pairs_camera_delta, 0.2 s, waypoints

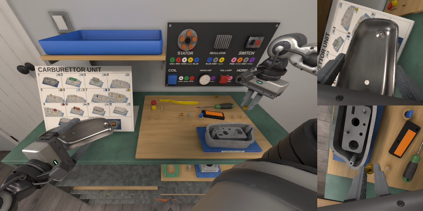R 346 -1 445, 0 76 65, -46 -57 67, 14. L -258 94 380, 18 -46 87, 12 89 45, 89. Base. Head -33 40. Camera 452, 0 -77 -64

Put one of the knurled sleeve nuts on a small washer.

R: position x=-29 y=+15 z=-2 rotation rx=+0.0 ry=-20.3 rz=-17.0 grip=-5 | L: position x=+0 y=-1 z=+0 rotation rx=+0.1 ry=+0.0 rz=+0.0 grip=-10
